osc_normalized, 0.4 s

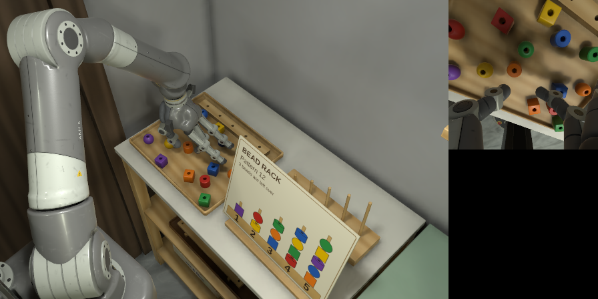R 537 229 72, 2 -5 -100, 33 -94 6, 44, tips 0 -35 176, 30 122 159, 0 32 178, -30 125 157. Base. Camera -20 -485 1116, 45 45 -77, 67 -74 -5

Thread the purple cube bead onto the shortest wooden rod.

[-0.307, 0.253, -0.055, 0.009, 0.004, -0.318, 0.42, 0.000, 0.000, 0.000, 0.000, 0.000, 0.000, 0.000, 0.000, 0.000, 0.000, 0.000, 0.000, 0.000, 0.000, 0.000]
